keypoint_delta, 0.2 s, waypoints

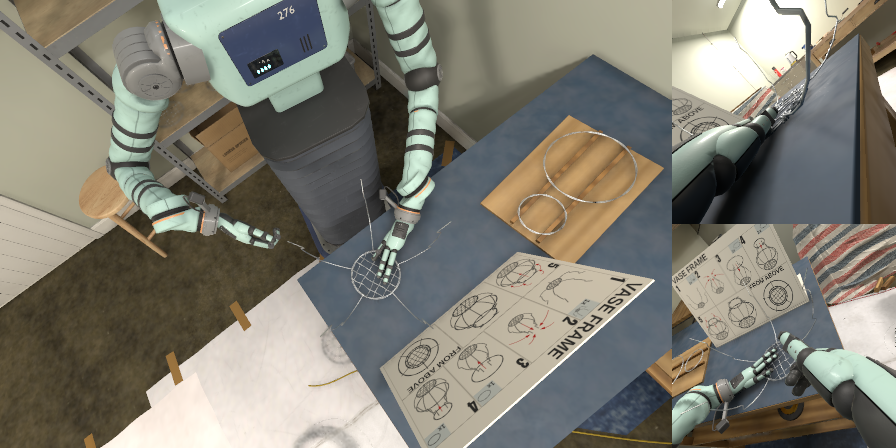R -269 634 272, 76 33 56, 35 51 -78, 0, tips 54 80 67, 19 68 88, 4 71 93. L -33 877 233, -22 91 -35, 27 41 87, 27, tips 47 -88 62, 23 -123 78, 4 -133 81. Base. Camera 1652, -19 92 35, 98 20 0

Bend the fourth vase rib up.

R497518501t500500500i500500500m500500500 L498502498499495490507509517t500500501i501504505m500507508 B500500500
